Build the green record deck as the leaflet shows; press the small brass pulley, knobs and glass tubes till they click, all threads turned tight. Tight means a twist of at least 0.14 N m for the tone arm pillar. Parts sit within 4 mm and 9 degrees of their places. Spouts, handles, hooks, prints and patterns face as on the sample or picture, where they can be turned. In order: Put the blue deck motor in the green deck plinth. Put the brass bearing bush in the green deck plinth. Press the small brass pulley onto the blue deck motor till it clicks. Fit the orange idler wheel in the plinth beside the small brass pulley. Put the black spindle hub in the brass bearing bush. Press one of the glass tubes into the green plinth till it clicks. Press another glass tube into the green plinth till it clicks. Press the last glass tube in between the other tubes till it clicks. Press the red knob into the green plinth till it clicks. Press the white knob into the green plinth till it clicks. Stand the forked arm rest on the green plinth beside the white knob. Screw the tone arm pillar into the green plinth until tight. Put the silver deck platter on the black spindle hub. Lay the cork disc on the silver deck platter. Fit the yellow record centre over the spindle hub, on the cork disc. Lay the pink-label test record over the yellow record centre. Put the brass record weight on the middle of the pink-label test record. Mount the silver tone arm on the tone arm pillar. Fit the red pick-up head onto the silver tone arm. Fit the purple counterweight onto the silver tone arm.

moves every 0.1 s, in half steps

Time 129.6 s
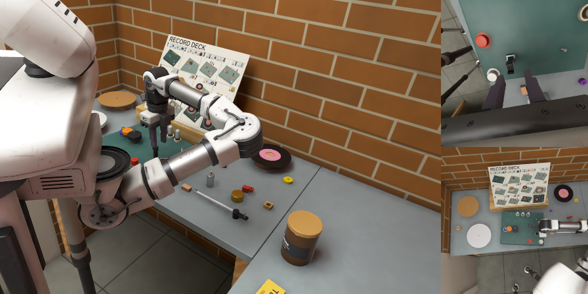C531 R460645485500600500557499582035e524596421

R568504486500460500500
R566510486500460500500
R568512486499460498500
R568512486499458498500
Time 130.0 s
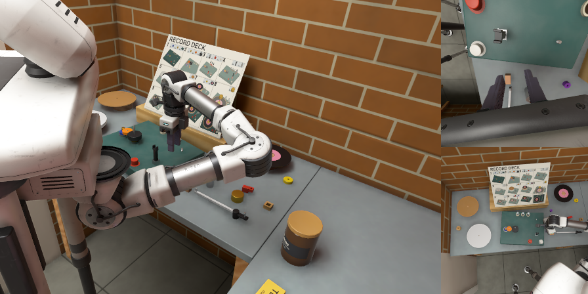C531 R474646482500600501532500595035e529604411

R568510486500458500500e513508449
R567510487500458500500e511504447
R568508486499460498500e509508454
R568510486499460498500e506502454
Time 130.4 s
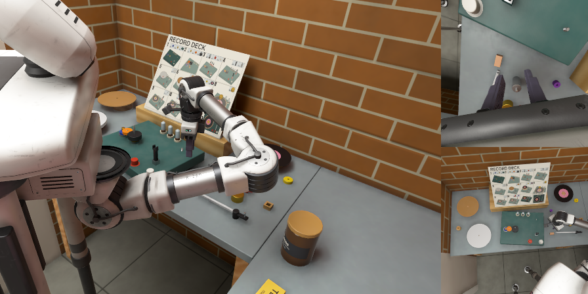C531 R488648479500600500503500600035e532606401

R568512486500460500500e504496451
R567516484500458500500
R563526485500460500500
R549540491500470500500
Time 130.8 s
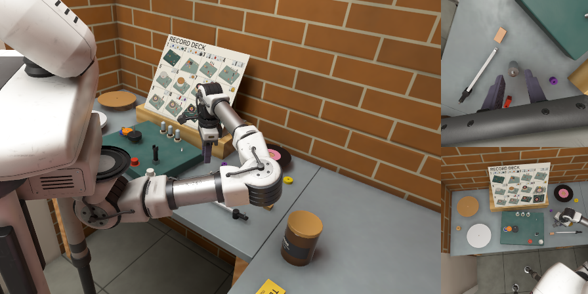C531 R501652476500600500475500597035e533609392

R527548496500484500500
R509534498499492498500
hold
R500500500
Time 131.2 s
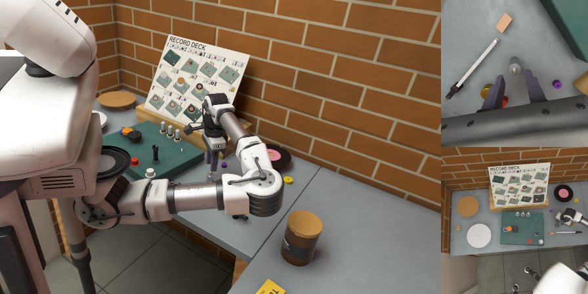C531 R505658475500600500467500594035e533613390

hold
R500504500
R500518500
R500534500
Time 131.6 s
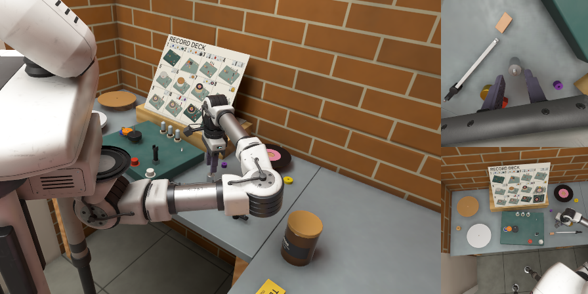C531 R505660475500600499467500595035e534614390

R500540500
R500538500
R500532500
R500530500
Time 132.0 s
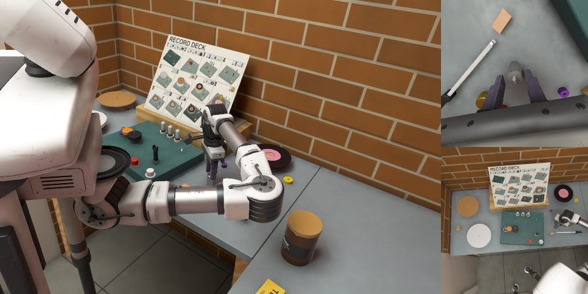C531 R505668475500600499467500595035e534617390

R500528500
R500526500
R500516500
hold
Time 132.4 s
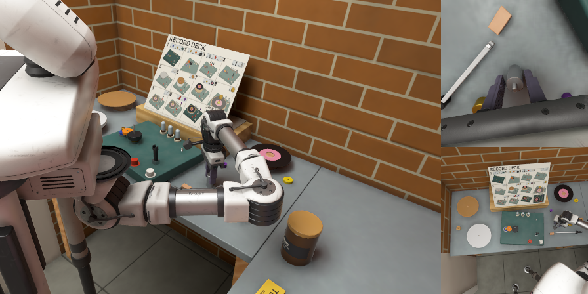C531 R505672475500600500468500595035e534620390

hold
R500500500500500500465
hold
hold
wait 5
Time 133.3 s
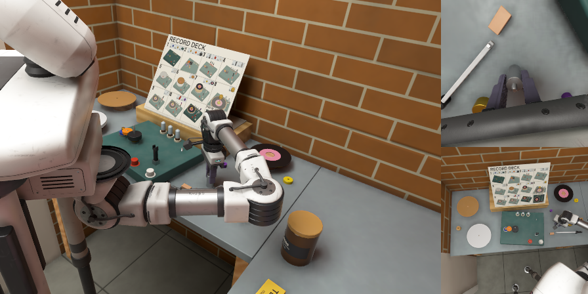C531 R505672475500600500468500595025e534620390

R500474503
R493446508500496500500
R480426524500484500500
R464424542500472500500
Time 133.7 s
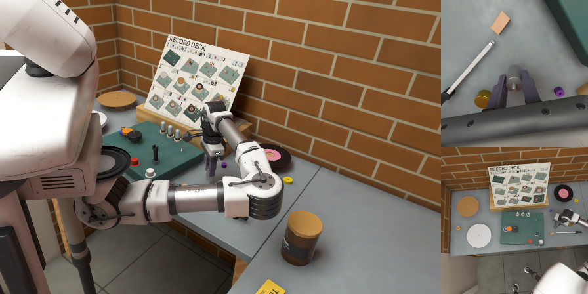C531 R503663477500600500463500593025e534615393

R454444555500464500500
R448468560500462500500
R447486561500460500500
R448492563500460500500
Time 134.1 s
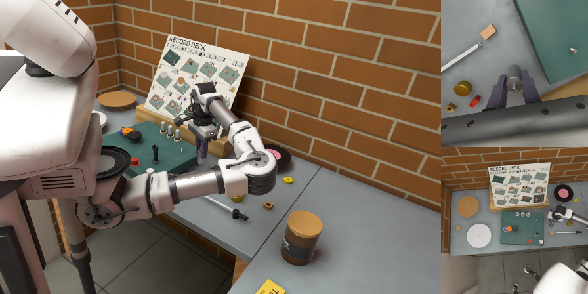C531 R493655489500600499440500580025e531611408

R448496563500460500500
R447496561500458500500
R447496561501458502500
R448496560503460500500
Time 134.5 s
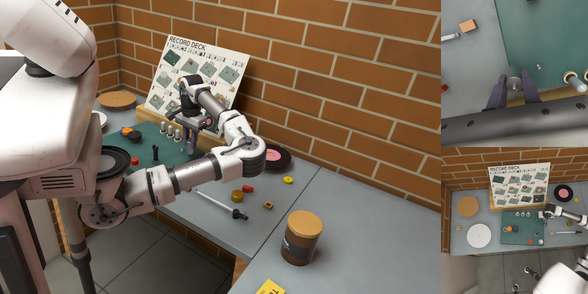C531 R483654502500600499420500560025e527611424

R456496551502468499500
R469496538500476500500
R484498521500488500500
hold
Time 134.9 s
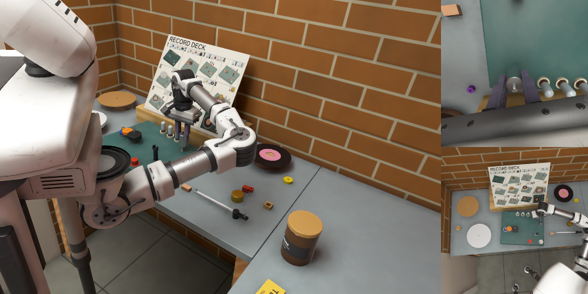C531 R476653510500600499410500544025e522610434

hold
hold
R500502500
R502506499
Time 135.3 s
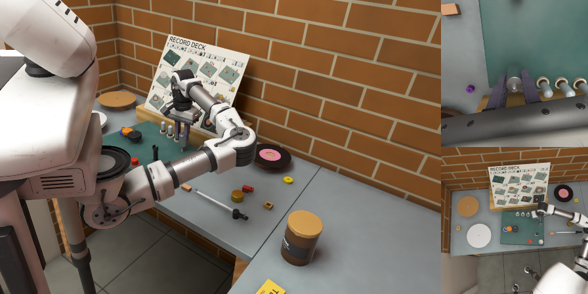C531 R476654510500600500410500544025e522610434

R502510499501500502500
R502512499
R500512500
R500510500
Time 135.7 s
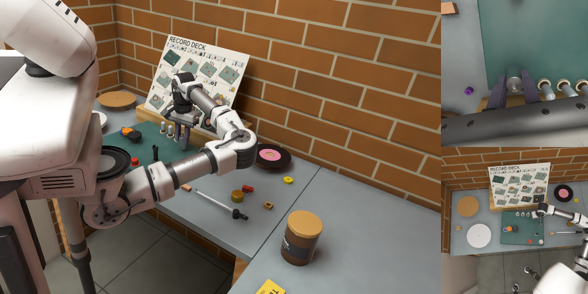C531 R476656510499600500410499544025e523612433

R500510500
R500510500
R500510500
R500508500
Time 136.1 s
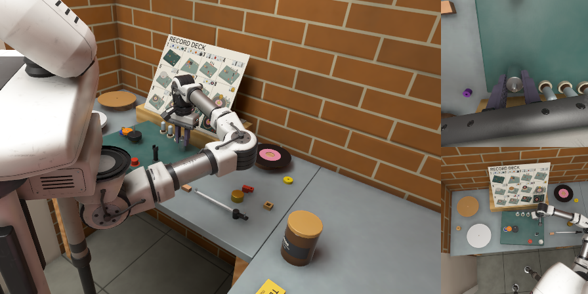C531 R476658510499600500410499544025e523613433

R500506500
hold
hold
R500502500500546500500
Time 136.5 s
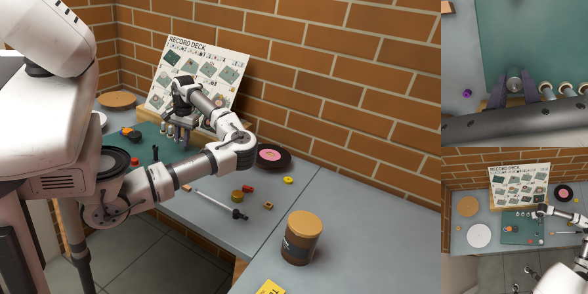C531 R476659510499600500411499546025e523613433

R500502500500592500500
R502502499500616500500e501488494
R502502499500616500500
R502502499500618500500
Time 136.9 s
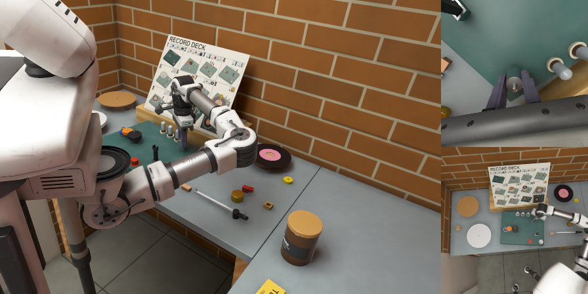C531 R476659510500600500470500596025e523611433

R502502499500618500500
R502502499498618501500
R502502499498618501500
R502502499501618502500
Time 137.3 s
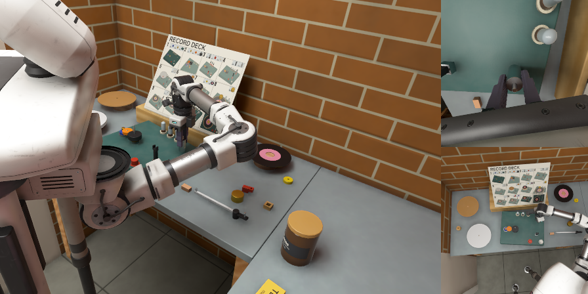C531 R476659510500600500550500586025e522606432

R502502499501618502500
R502502499500618503500
R502502499501618502500
R502502499501618502500
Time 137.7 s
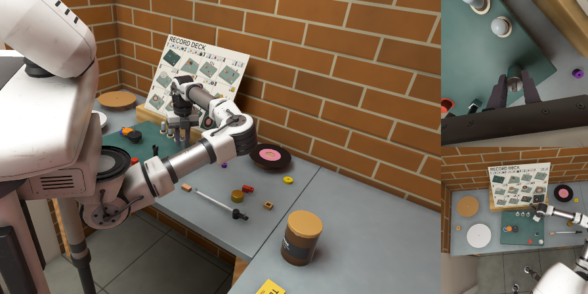C531 R476659510500600500598500522025e521600431

R502502499500618503500
R502502499501618502500e500498497
R502502499501618502500e503506497
R502502499501618502500
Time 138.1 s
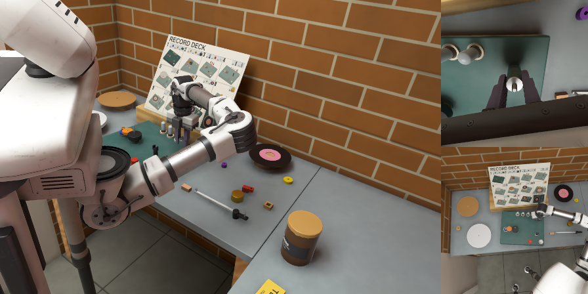C531 R476659510500600500582500443025e520598431

R502502499501618502500e503502497
R502502499501618502500
R502502499501618502500e500500500
R502502499501618502500e503506497
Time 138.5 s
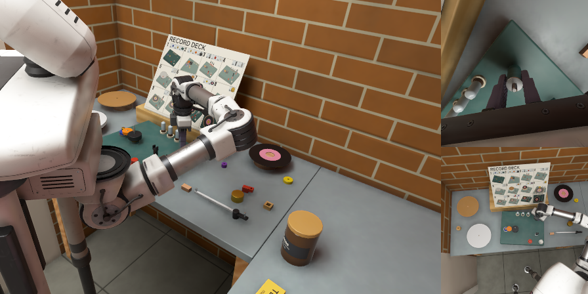C531 R476659510500600500514500401025e520597430

R502502499501618502500e503506497
R502502499501618502500
R502502499501610502500
R502502499500572500500
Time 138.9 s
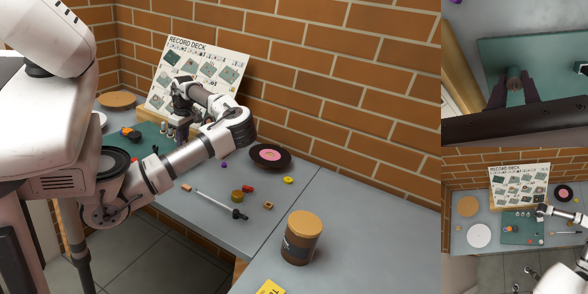C531 R476659510500600500440500420025e519595430

R502502499500530500500
hold
hold
R500500500500500500500
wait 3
R500500500500500500510
R500500500500500500506
hold
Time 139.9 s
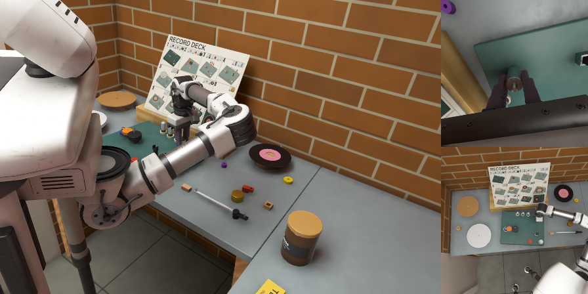C531 R476659510500600500435500424025e518594430

hold
hold
hold
R500500500500496500500
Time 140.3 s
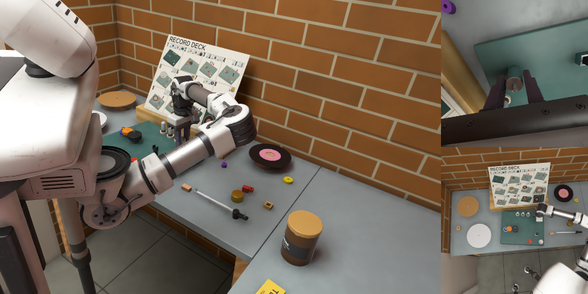C531 R476659510500600500435500424031e518594430

R500500500500462500500
R500500500501418502500
R500500500501390502500
R500500500500384500500
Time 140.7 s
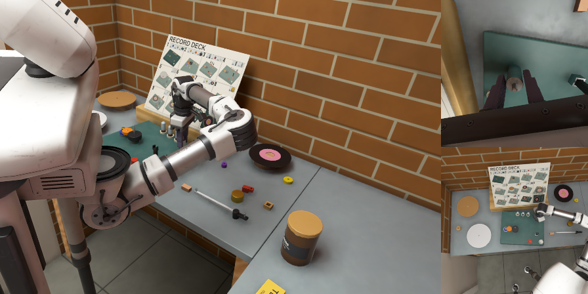C531 R476659510499600500477500403031e520597430

R500500500502384499500
R500500500502382499500e509534505
R500502500500382500500
R500500500500382500500
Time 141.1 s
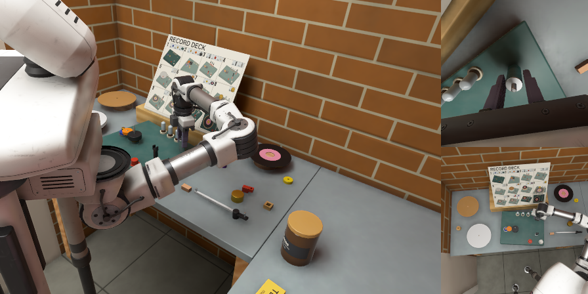C531 R476659510499600500555501417031e522604431

R500500500502382499500
R500500500502382499500
R500500500502384499500
R500500500500384500500e502526506
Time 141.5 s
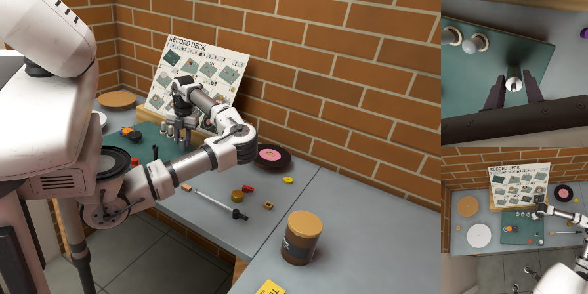C531 R476659510499600500599501484031e522608432

R500500500500382500500
R500502500500382500500
R500500500502382499500
R500500500502382499500
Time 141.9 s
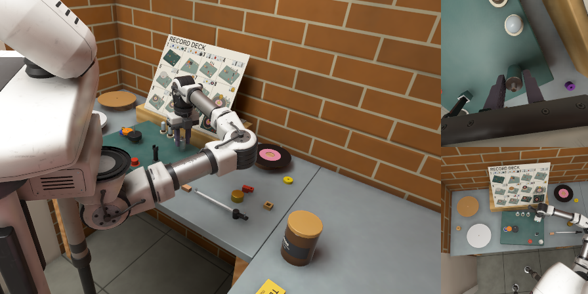C531 R476659510499600500579501561031e523612433

R500500500500382500500
R500500500500384500500e501520504
R500500500500384500500
R498500501502382499500
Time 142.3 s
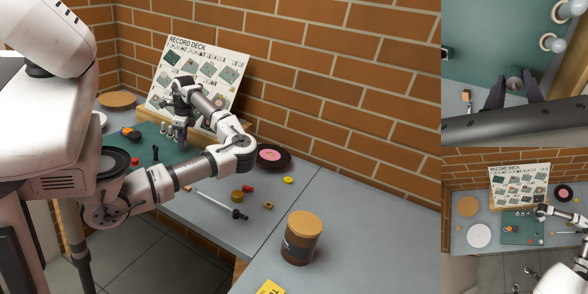C531 R476659510499600500509500600031e523616433

R500500500502382499500e499486498
R500500500500382500500
R502500499500382500500
R500500500500382500500
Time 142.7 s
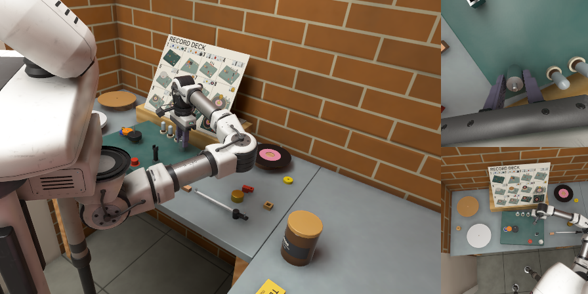C531 R476659510499600500433499574031e523616433

R500500500502382499500
R498500501502384499500
R500500500500384500500
R500500500500386500500
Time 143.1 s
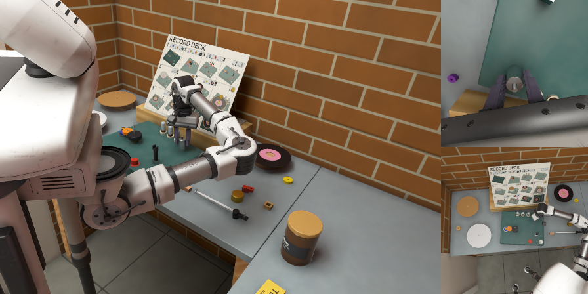C531 R476659510499600500400499502031e523618434

R500500500500418500500
hold
R500500500500492500500
R500500500500500500490
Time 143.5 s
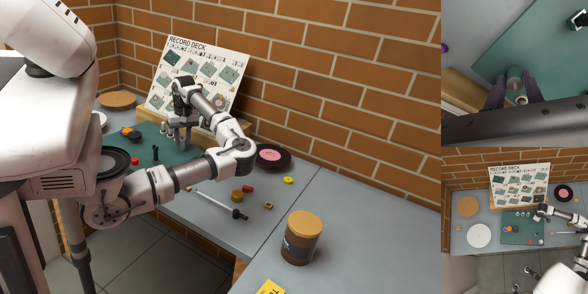C531 R476659510499600500406499466031e523619434

hold
hold
hold
hold
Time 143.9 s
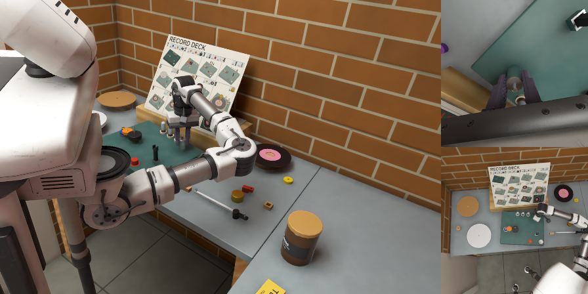C531 R476659510499600500406499466025e523619434

hold
R500500500500502500493
R500500500500534500504
R500500500500576500500
R500500500500604500500e500458490
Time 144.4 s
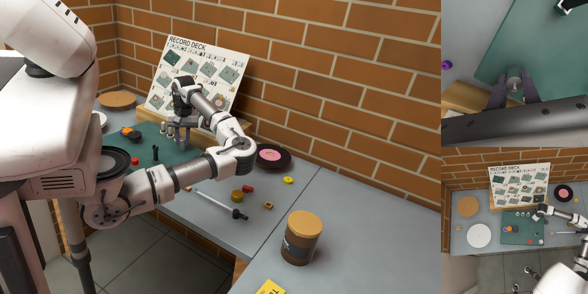C531 R476659510499600500400499499025e523618434

R500500500500610500500
R500502500500610500500
R500502500498610501500
R500502500498612501500
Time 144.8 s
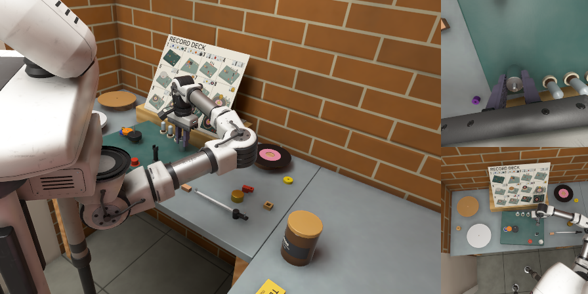C531 R476659510500600501428499569025e523611432

R500502500498612501500
R500500500498612501500
R500500500498610501500
R500500500500610503500
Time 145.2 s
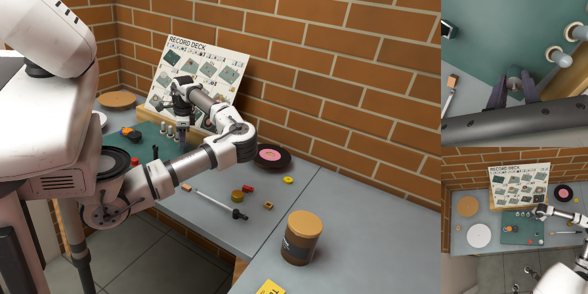C531 R476659510500600500497500600025e522606432

R500500500500612503500e499492498
R500500500500612503500
R500500500500610503500
R500500500500610503500
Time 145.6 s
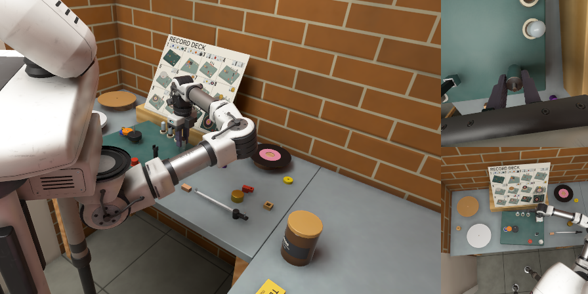C531 R476659510500600500568500573025e521603431

R500500500500612503500
R500500500501612502500
R500500500501610502500
R500500500501610502500e496484495
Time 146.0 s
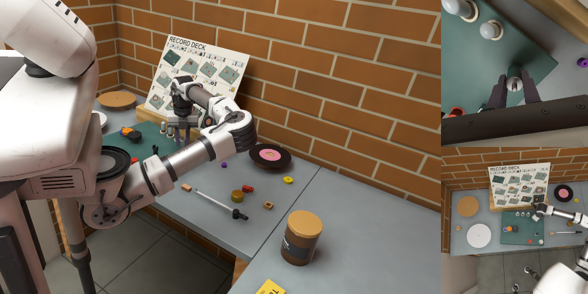C531 R476659510500600500600500505025e520598431

R500500500501612502500e499492496
R500500500501612502500e504512499
R500500500501610502500
R503500500501610502500e500496497
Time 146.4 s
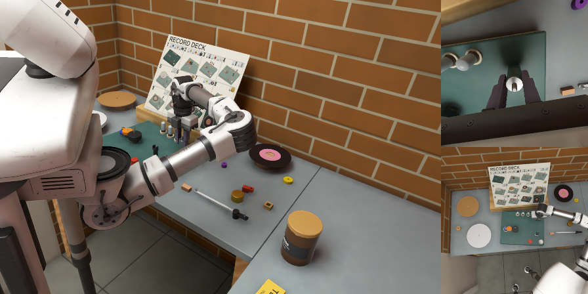C531 R476659510500600500574500433025e520598431

R500500500501612502500e504506499
R500500500501612502500
R500500500501610502500e502504499
R502500499501610502500e503510500
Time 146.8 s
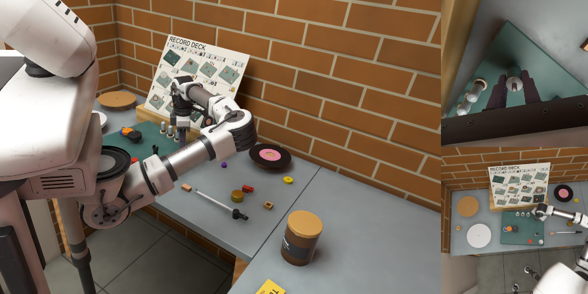C531 R476659510500600500506500400025e520597431

R503500500501612502500
R502500499500612500500
R502500499500608500500
R502500499500576500500
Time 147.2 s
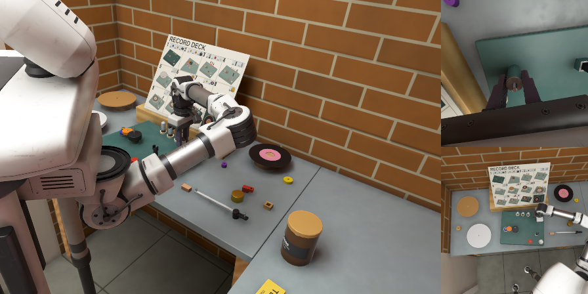C531 R476659510499600500436500423025e519595430

R502500499500534500500
R502500499500508500500
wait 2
R502500499500500500510
R502500499500500500506
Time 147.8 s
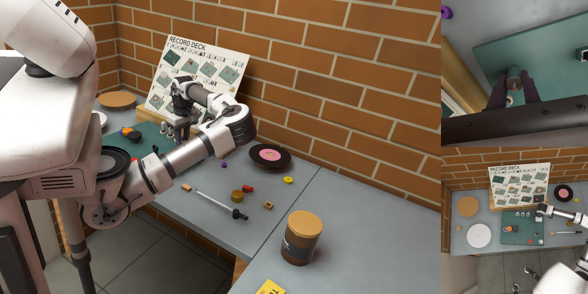C531 R476659510499600500430500429025e518593430

hold
hold
hold
hold
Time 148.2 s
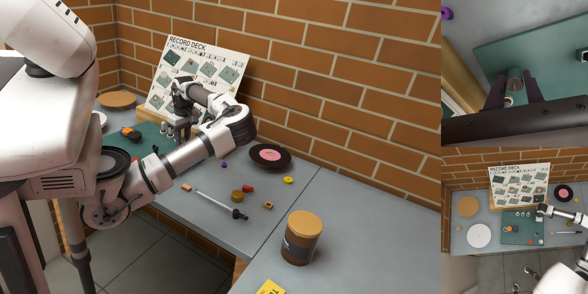C531 R476659510499600500430500428031e518593430

R498500501500496500500
R500500500500464500500e507518502
R500500500500422500500
R500502500500396500500
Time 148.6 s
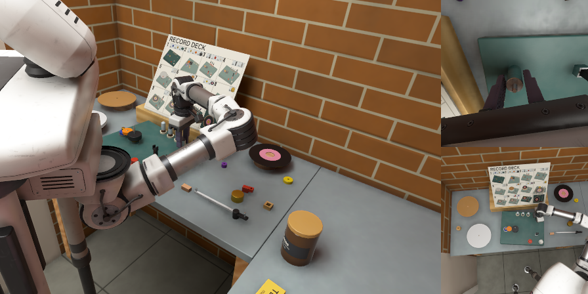C531 R476659510499600500459500409031e519596430

R498500501500390500500
R498500501500390500500
R500500500501390502500
R500502500502390499500
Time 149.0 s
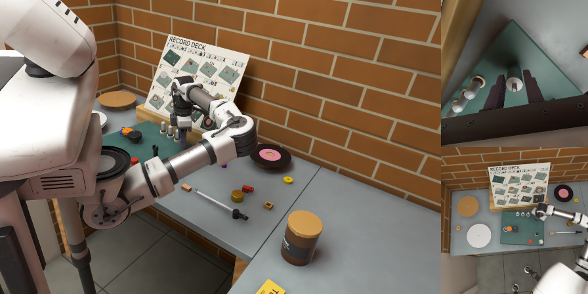C531 R476659510499600500534500406031e521601431

R500500500502388499500e507530505
R498500501500388500500
R500500500500390500500
R502500499500390500500
